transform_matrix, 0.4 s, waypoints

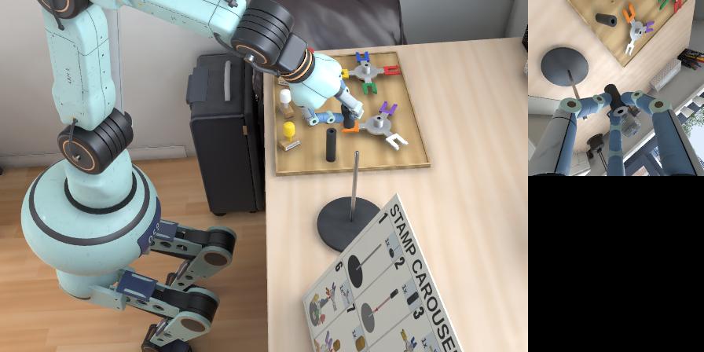R 517 -1 991, 47 31 -82, 71 41 57, 17, tips 0 -16 146, 15 8 146, -15 8 146. Base. Camera 573 -740 1644, -19 64 -74, 98 21 -7
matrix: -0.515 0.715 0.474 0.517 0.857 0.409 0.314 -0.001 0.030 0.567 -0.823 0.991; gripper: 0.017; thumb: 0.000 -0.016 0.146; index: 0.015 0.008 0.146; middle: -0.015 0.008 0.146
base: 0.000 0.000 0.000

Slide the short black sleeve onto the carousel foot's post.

matrix: -0.357 0.778 0.517 0.542 0.934 0.291 0.208 -0.063 0.011 0.557 -0.830 1.022; gripper: 0.002; thumb: 0.000 -0.009 0.143; index: 0.004 0.004 0.141; middle: -0.004 0.005 0.141
